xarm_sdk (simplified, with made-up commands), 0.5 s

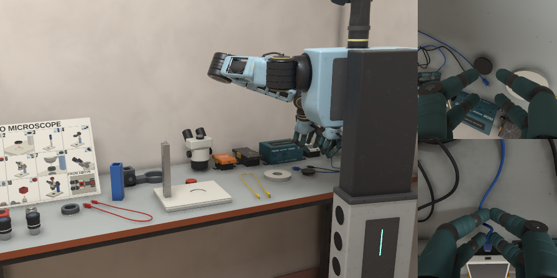R 535 -153 45, 22 5 -97, -21 98 1, 0, tips 18 -2 130, 19 9 130, -19 9 131, -19 -8 131. L 322 32 151, 33 -25 -91, -29 89 -35, 20, tips 19 18 131, 19 -18 131, -19 -18 131, -19 18 131. Base. Camera -1223 687 607, 95 -17 -25, -17 -98 -1
right.set_servo_cartesian([534.5, -153.3, 45.5, 179.5, 13.1, -168.1])
right.set_gripper_position(0)
right.move_thumb(18.2, -2.5, 130.1)
right.move_index(18.6, 8.9, 130.1)
right.move_middle(-18.6, 8.5, 131.0)
right.move_ring(-18.6, -7.9, 131.3)
left.set_servo_cartesian([322.3, 31.8, 150.9, -158.7, 12.9, -157.1])
left.set_gripper_position(152)
left.move_thumb(18.7, 18.0, 131.1)
left.move_index(18.6, -18.1, 130.8)
left.move_middle(-18.6, -18.0, 130.9)
left.move_ring(-18.6, 17.7, 131.1)
base.move(0.0, 0.0, 0.0)

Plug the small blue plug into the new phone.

right.set_servo_cartesian([542.5, -150.5, 43.6, 180.9, 15.3, -167.8])
right.set_gripper_position(4)
right.move_thumb(18.2, 0.6, 129.0)
right.move_index(18.6, 4.8, 128.0)
right.move_middle(-18.6, 1.4, 128.0)
right.move_ring(-18.6, 0.2, 128.3)
left.set_servo_cartesian([322.7, 32.0, 150.7, -158.7, 12.8, -157.1])
left.set_gripper_position(151)
left.move_thumb(18.8, 18.6, 131.1)
left.move_index(18.6, -18.0, 130.6)
left.move_middle(-18.6, -18.1, 130.9)
left.move_ring(-18.6, 17.1, 131.0)
